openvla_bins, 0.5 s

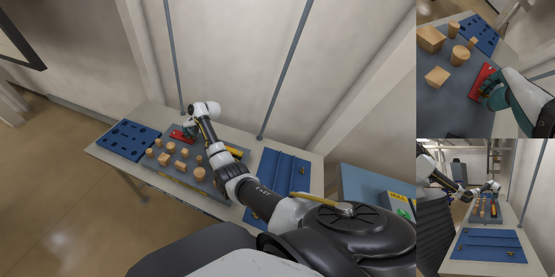R -88 -12 835, 1 66 75, -91 -31 29, 10, tips 15 33 125, 24 59 125, 6 57 125, -10 43 56, -22 42 51. Base. Head -23 49. Camera 672, 0 -66 -75

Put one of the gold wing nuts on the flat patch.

128 131 131 128 128 128 19 128 119 130 130 133 130 128 131 130 128 128 128 128 128 128 128 128 128 128 128
